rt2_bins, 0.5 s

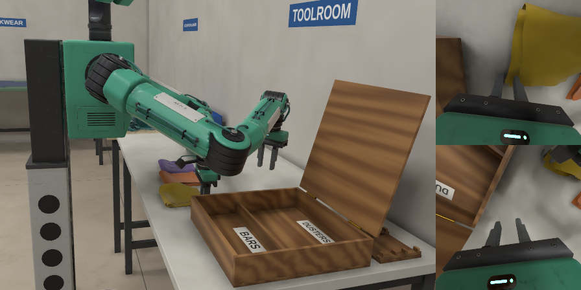R 569 -231 988, -4 5 -100, -68 73 6, 33. L 367 -211 867, 0 10 -99, 0 99 10, 22. Base. Camera 34 -1453 1378, 28 93 -24, 96 -28 4

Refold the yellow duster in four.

0 128 128 128 128 128 128 179 128 133 128 128 128 128 225 128 128 128
